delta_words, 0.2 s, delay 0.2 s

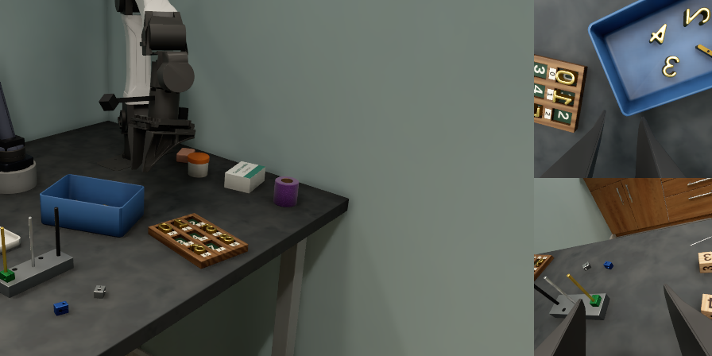R -456 432 791, 91 36 -22, -30 19 -94, 75. L -203 448 1135, -2 97 -24, -69 16 71, 32. Camera 553, 3 37 93, 100 -8 0

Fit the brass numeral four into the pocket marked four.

L left 63 down 17 near 47 tipaway 9 cw 12 tipright 2
